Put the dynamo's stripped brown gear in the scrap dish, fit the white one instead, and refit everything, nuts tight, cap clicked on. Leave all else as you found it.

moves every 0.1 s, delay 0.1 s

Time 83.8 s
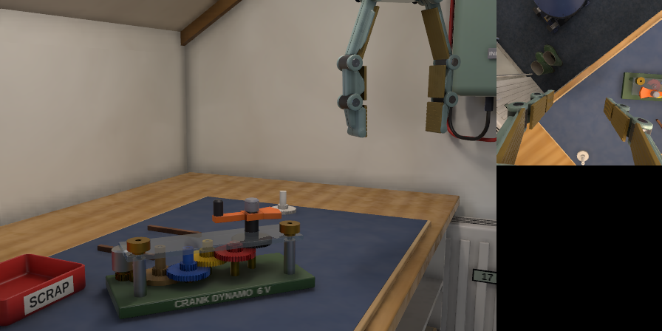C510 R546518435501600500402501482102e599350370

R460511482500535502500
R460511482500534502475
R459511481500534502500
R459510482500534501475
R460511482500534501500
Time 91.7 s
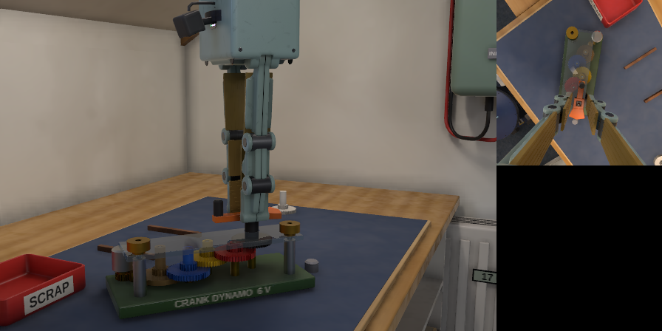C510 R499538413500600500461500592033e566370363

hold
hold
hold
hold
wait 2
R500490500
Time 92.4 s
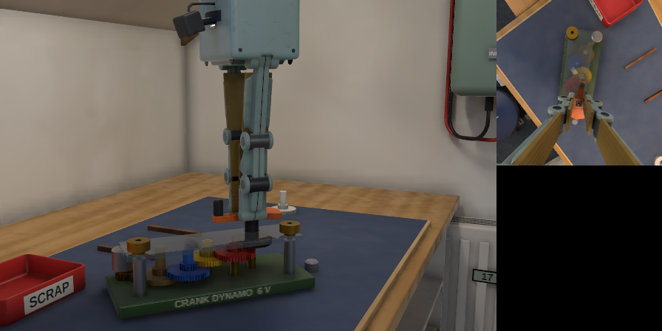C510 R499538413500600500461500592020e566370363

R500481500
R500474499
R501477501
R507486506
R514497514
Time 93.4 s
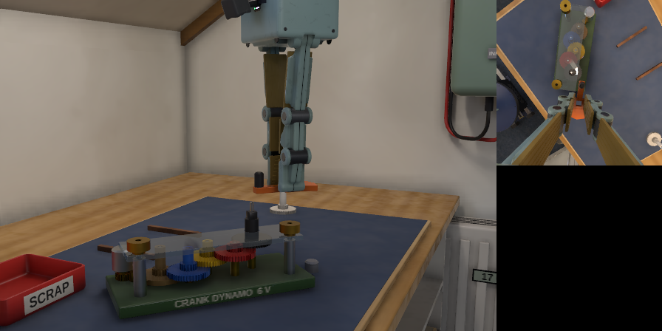C510 R515535429500600499461501592020e577368372

R521538521
R515541514
R509541509
R505533504
R502522501
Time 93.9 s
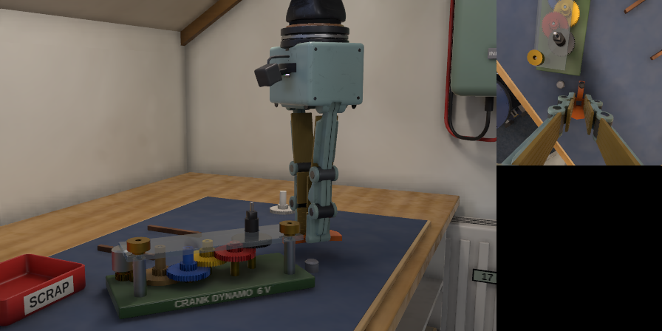C510 R522554436500600499461501592020e575378382

R500510499
hold
R500500500
hold
R500500501500500500513
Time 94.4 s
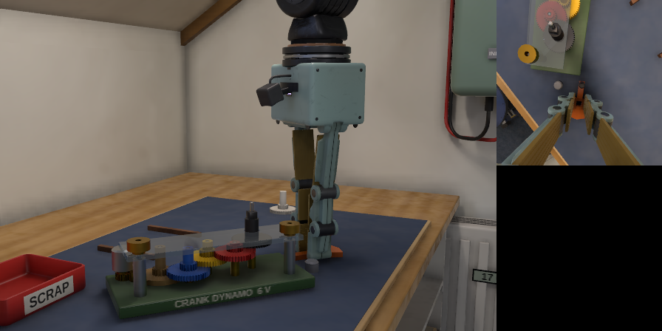C510 R522558436500600500461500592020e574381383

hold
hold
hold
hold
hold
R500492499500503500500
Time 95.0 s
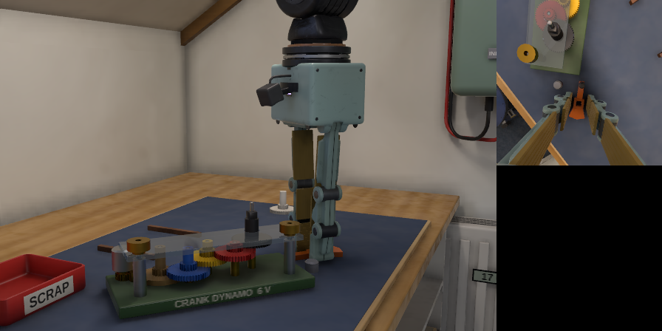C510 R522558436500600500461500592034e574381383

R499483499500508500500
R499475497500512500500
R498472494499515500500
R496471489499517500500
R494471484500518500500
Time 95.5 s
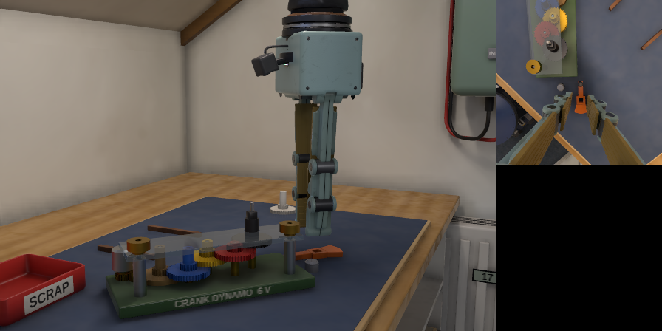C510 R521545433499600500484500599034e577372378

R491477479500518499500
R490481475499518499500
R488487473499518499500
R489492470499517500500
R488498470499517500500
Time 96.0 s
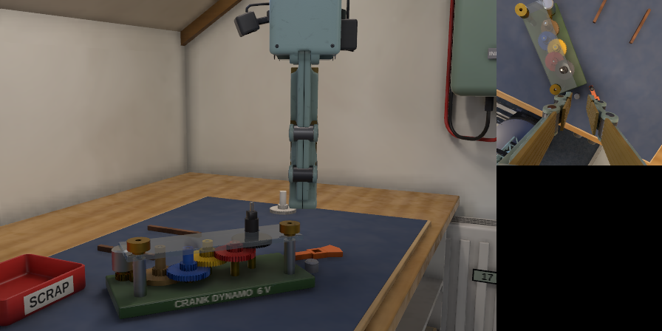C510 R516536419500600501518499598034e576364367

R489500472499516500500
R491502478499511500500
R494502484499507500500
R497502492
R499501498499501500500
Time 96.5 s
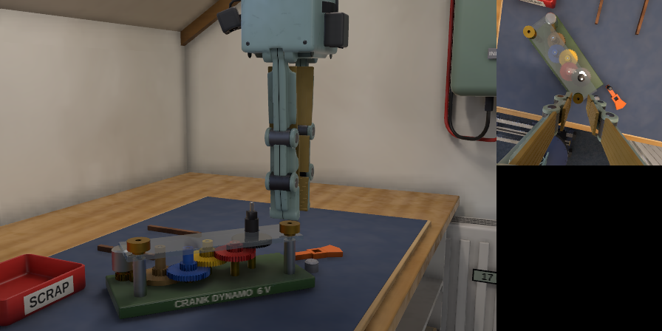C510 R512536409500600501536499593034e573363361

hold
hold
R500505500
R500511500
R500512500
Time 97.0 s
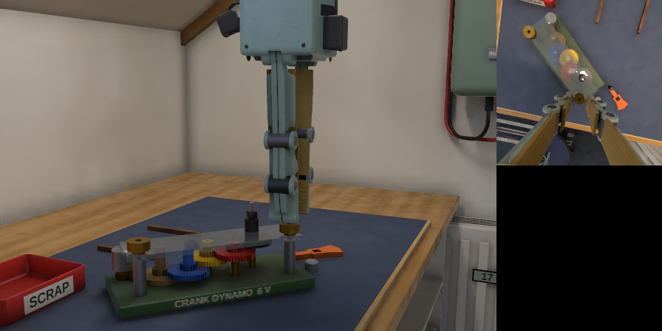C510 R512539409500600500536500593034e572364362

R500508500
R500504500
hold
hold
R500499500500500500480
hold
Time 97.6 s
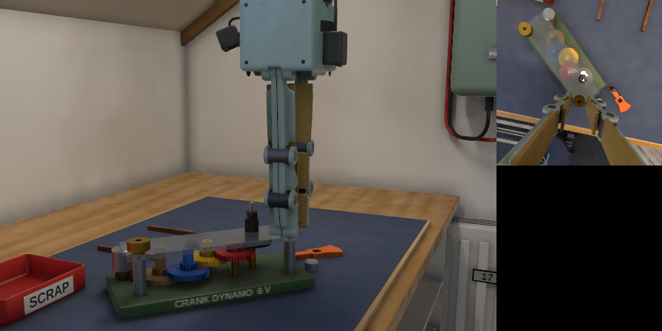C510 R512541409500600500536500593034e571366363

hold
hold
hold
hold
hold
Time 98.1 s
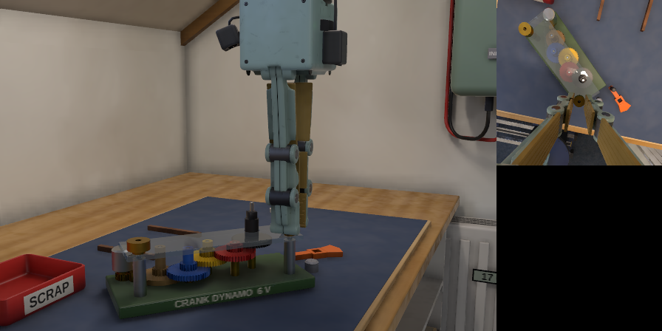C510 R512541409500600500536500593023e571366363

hold
R500500500500483500500
R500500500500466500500
R500500500500460500500
R500500500500460500500
R500500500500460500500
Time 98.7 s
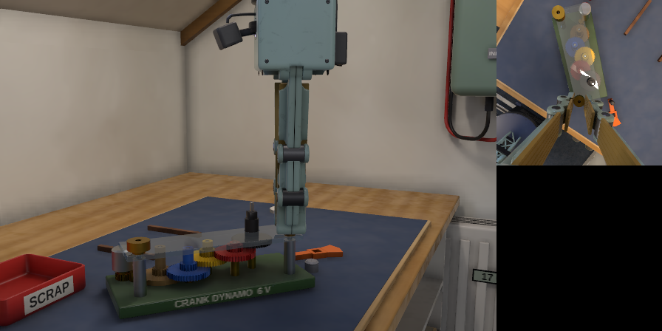C510 R512541409500600500482500598023e571365363

R500500500500460500500
R500500500500461500500
R500500500500460500500
R500500500500460500500
R500500500500460500500
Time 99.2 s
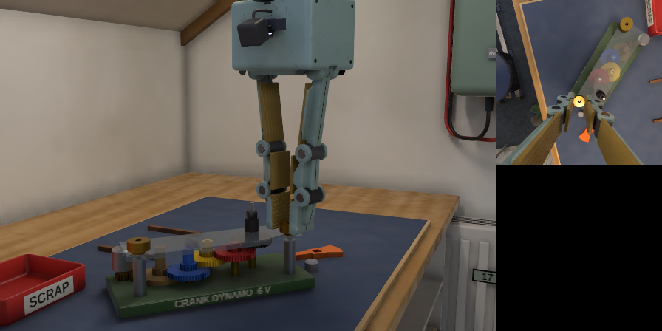C510 R512541409500600500419500559023e571365363

R500500500500460500500
R500500500500460500500
R500500500500460500500
R500501500500460500500
R500501500500460500500
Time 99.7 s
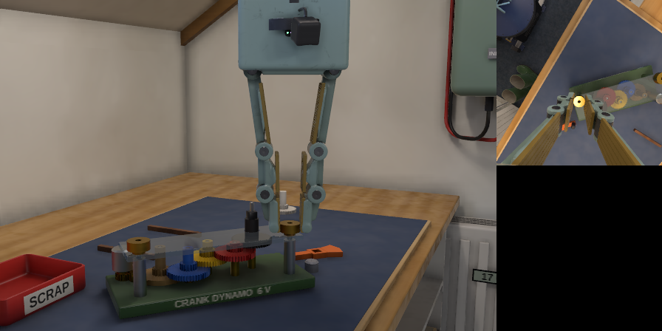C510 R512541409500600500401500487023e571365363

R500501500500460500500
R500501500500460500500
R500501500500460500500
R500501500500460500500
R500501500500460500500
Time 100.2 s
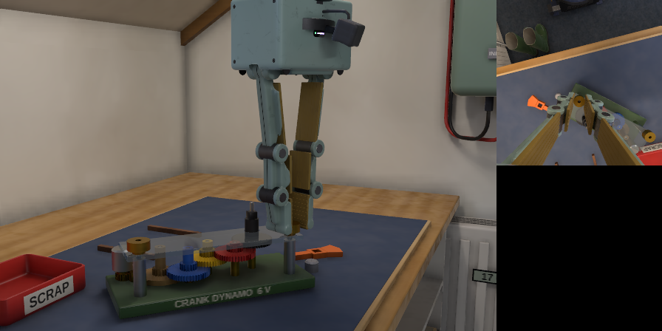C510 R512541409500600500437500422023e571365363

R500501500500460500500
R500501500500460500500
R500501500500460500500
R500501500500460500500
R500501500500460500500
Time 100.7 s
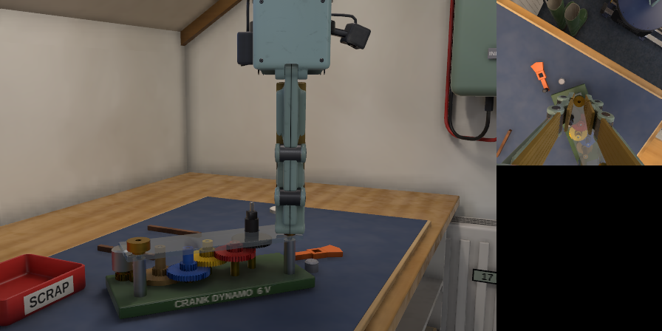C510 R512541409500600500508500400023e571365363

R500501500500460500500
R500501500500460500500
R500501500500460500500
R500501500500461500500
R500501500500461500500
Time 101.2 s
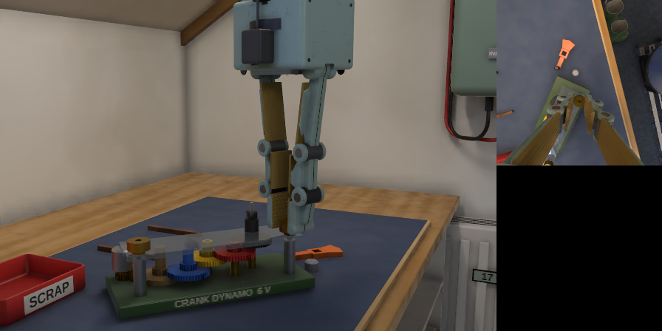C510 R512541409500600500574500433023e571365363

R500501500500460500500
R500501500500460500500
R500501500500460500500
R500501500500460500500
R500501500500460500500
